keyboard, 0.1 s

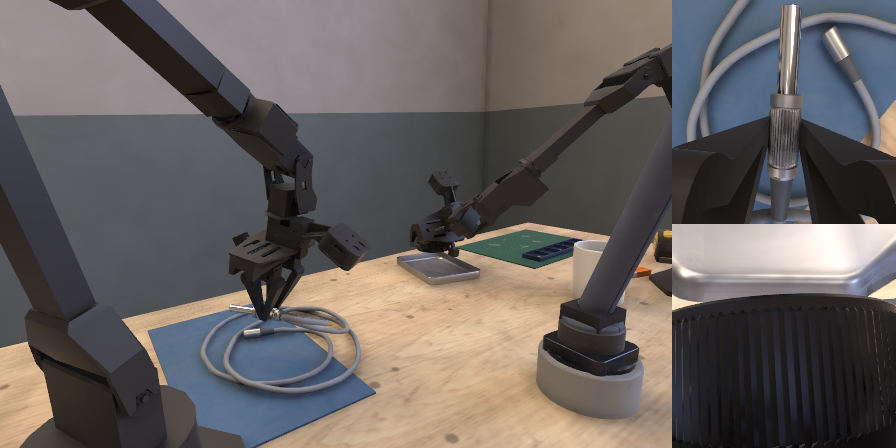R 189 234 888, -37 46 81, -91 2 -42, 62. L -98 222 504, -20 97 10, 41 -1 91, 15. Camera 294, -1 21 98, 100 4 0

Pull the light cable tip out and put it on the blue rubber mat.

R> x4 L> a1 x4
